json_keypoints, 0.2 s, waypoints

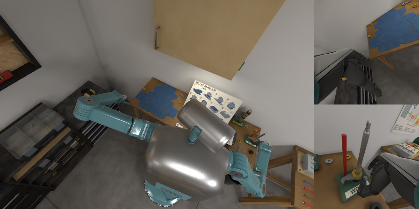R 451 -585 51, 39 19 -90, 43 -90 0, 26, tips 16 18 107, 16 75 108, 6 43 74. L 285 525 192, -17 -4 -98, -95 -26 17, 96, tips 15 12 123, 21 -106 124, 4 -106 125. Base. Camera -231 89 1149, 54 17 -82, 35 -93 4
{"right": {"points": [403.5, -607.7, 158.6, 440.9, -564.7, 50.5, 460.6, -606.1, 50.6], "thumb": [16.3, 18.2, 106.8], "index": [16.2, 75.2, 108.1], "middle": [6.3, 43.1, 73.8]}, "left": {"points": [305.3, 530.5, 310.0, 230.1, 510.4, 201.9, 340.3, 540.5, 181.8], "thumb": [15.2, 12.0, 123.1], "index": [21.2, -105.7, 124.2], "middle": [4.1, -106.2, 125.3]}, "base": [0.0, 0.0, 0.000]}

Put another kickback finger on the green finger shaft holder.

{"right": {"points": [393.1, -598.8, 166.6, 424.9, -551.5, 58.5, 449.6, -590.2, 58.6], "thumb": [16.5, 17.7, 106.8], "index": [16.0, 75.2, 108.0], "middle": [6.3, 43.3, 73.4]}, "left": {"points": [305.3, 530.6, 309.9, 230.1, 510.5, 201.7, 340.3, 540.6, 181.7]}, "base": [0.1, 0.2, 0.000]}
